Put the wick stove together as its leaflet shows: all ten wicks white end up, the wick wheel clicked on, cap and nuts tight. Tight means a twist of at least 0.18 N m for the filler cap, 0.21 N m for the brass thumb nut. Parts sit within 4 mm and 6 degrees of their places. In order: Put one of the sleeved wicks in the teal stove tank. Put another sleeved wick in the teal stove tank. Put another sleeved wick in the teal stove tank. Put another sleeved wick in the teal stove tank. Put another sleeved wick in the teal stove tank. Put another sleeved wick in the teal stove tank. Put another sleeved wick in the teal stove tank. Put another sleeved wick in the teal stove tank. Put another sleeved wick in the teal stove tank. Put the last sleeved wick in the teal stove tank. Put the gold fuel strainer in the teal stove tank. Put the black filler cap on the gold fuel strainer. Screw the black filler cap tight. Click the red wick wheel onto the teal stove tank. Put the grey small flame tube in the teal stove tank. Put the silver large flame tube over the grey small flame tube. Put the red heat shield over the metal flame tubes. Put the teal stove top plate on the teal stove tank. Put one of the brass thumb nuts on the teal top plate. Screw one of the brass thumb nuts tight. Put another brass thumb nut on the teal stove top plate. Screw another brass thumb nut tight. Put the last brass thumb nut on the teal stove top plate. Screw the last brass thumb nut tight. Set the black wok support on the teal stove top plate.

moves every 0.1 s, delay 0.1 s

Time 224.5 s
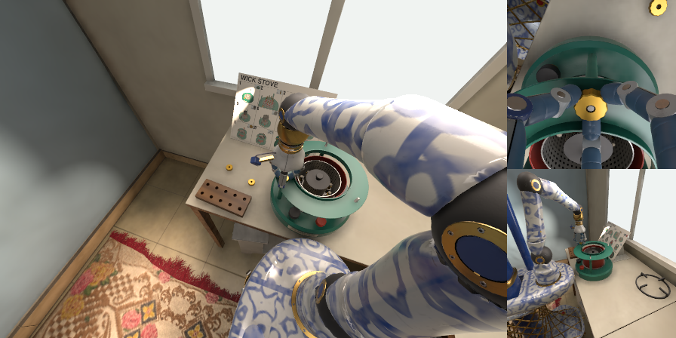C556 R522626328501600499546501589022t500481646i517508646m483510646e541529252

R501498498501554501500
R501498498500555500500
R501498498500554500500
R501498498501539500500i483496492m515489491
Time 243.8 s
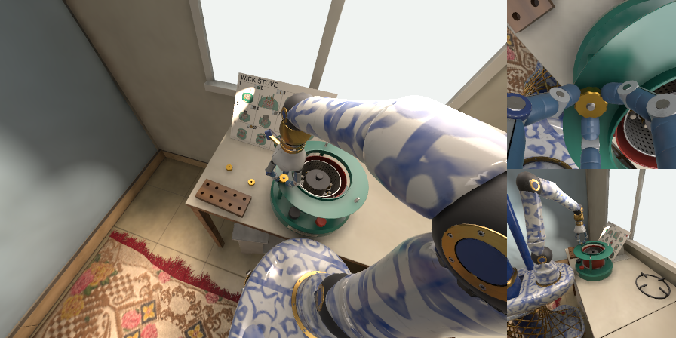C556 R522626328499600499598501518026t500478647i518509647m481509647e541529251

R500495498500462500500t500499500i502501500m499502500
R500495498500452500500t500499500i503502500m498502500
R499497499500447500500t500498499
R499499499500445500500i503502500m498501500
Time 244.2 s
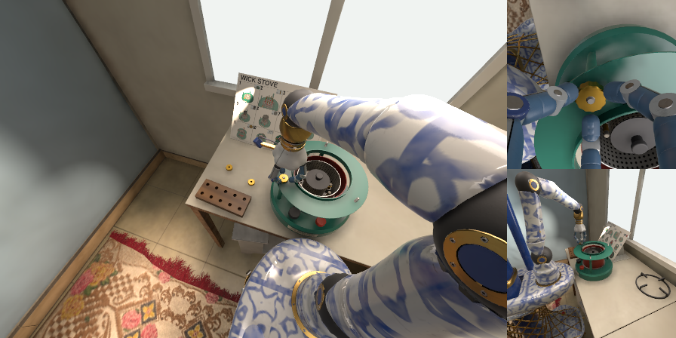C556 R522624328500600499565501576030t500477647i520511647m479511647e541529251

R500500498500445499500t500498500m499501500
R500500498500445499500m499501500
R499500498499446500500i500501500
R500500498499446500500
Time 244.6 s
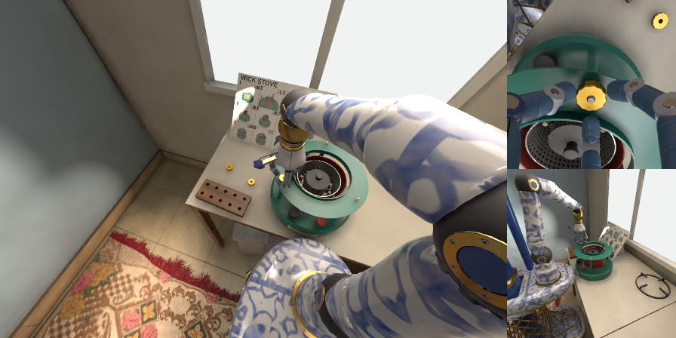C556 R522624328501600499496501600034t500475646i522512647m478512647e541529251

R500500498500446500500
R499500498500445500500
R499500498500445500500
R500500498500445500500
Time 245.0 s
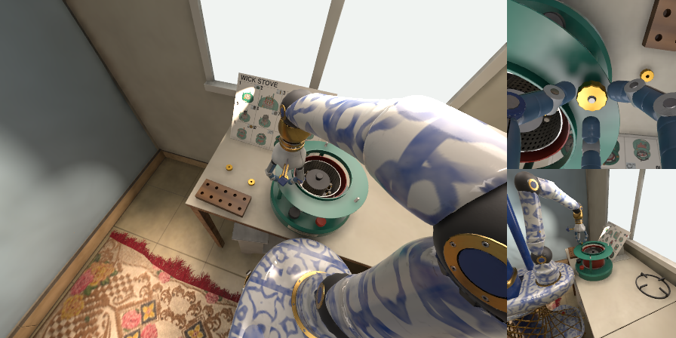C556 R522624328501600500423501563034t500475646i522513647m478512647e541529250

R500500498500445499500
R500500498500445499500
R499500498499446500500
R499500498499446500500
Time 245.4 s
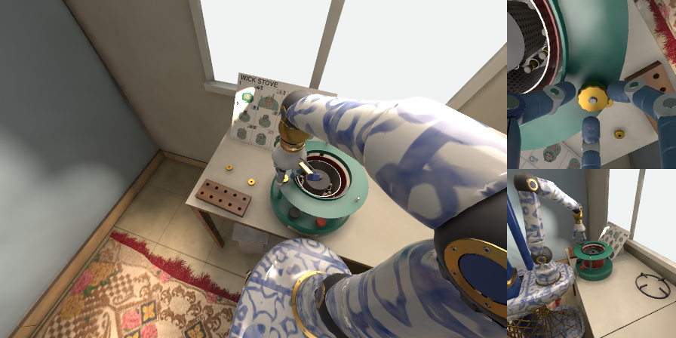C556 R522624328501600501401501484034t500475646i522513647m478512647e540528250

R500501498500445500500
R500502498500445500500
R500503498500445500500
R500505498500446500500e514503524
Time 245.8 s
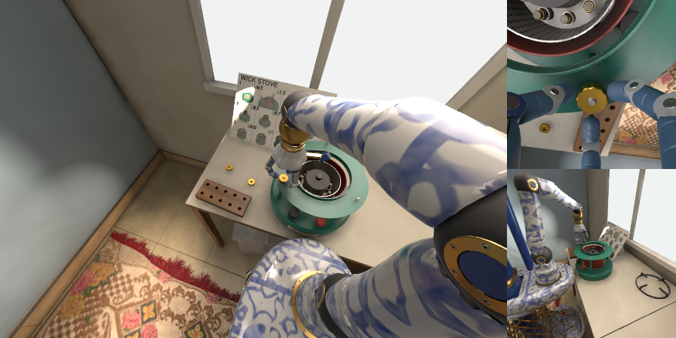C556 R522625328500600501456500410034t500475646i522513647m478512647e541528250

R500505498500458500500
R500501498501481500500
R499500497500495500500
hold
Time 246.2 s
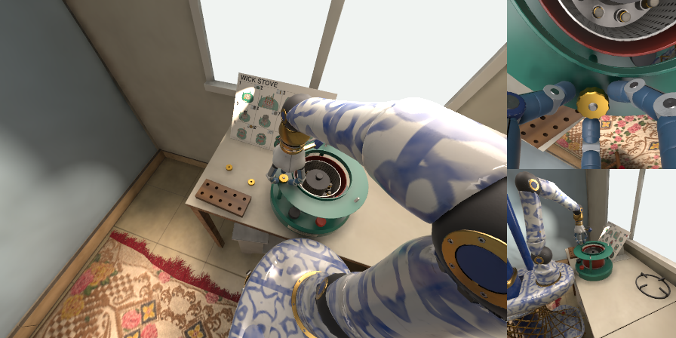C556 R522626328500600501492501400034t500475646i522513647m478512647e541529251

hold
R501499497501502500500t500505500i495497500m505498500
R500499497501504500500
R500500497500504500500t500505500i495497500m505498500
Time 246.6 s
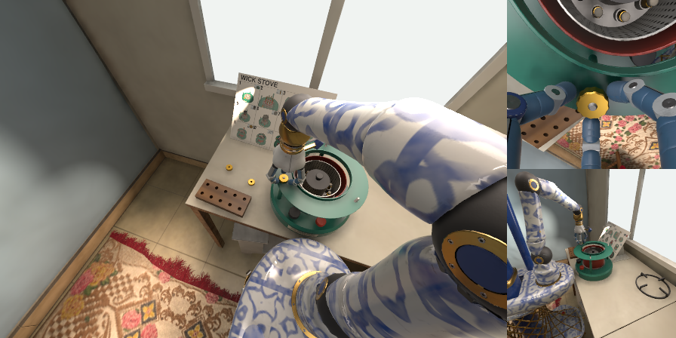C556 R522626328500600501489501401028t500478647i519511647m480511647e540529251

R500500498500505500500t500505500i499500499m501499499
R500500498500517500500t500505500i499500499
R500500498500530500500t500504498i491495496m508495496
R500500497500541500500t500513493i479488489m520488489
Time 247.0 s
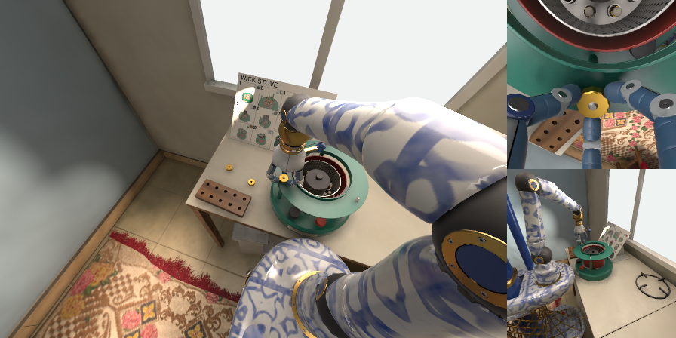C556 R522626328500600501470501405026t500481647i520511647m481511647e541529251

R500499497501549500500t500521487i469483479m529483481
R500499498501551500500t500524486i467483477m530483479
R500499498500552500500m529484480
R500499497500552501500m529485480
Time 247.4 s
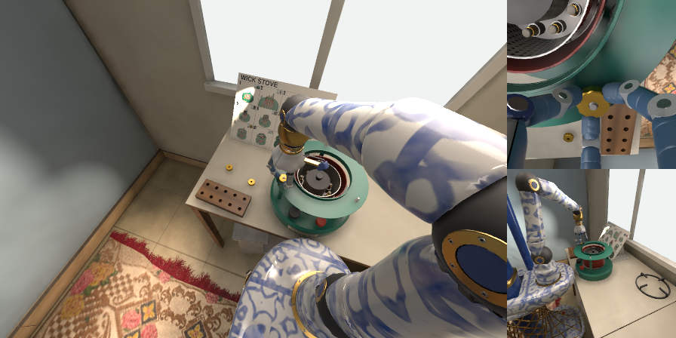C556 R522627328501600501414501449021t500483646i518509646m484509645e541529251

R500499497501552500500
R499498498501552500500
R499498498501552500500
R499499498501551500500
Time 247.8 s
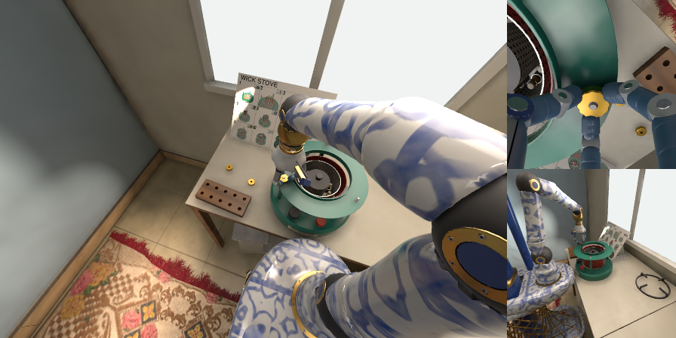C556 R522627328501600500407501537021t500482646i518509646m484509645e541529251

R499499498500551501500
R499498499500552501500m529486481
R499498499501552500500
R499499499501552500500
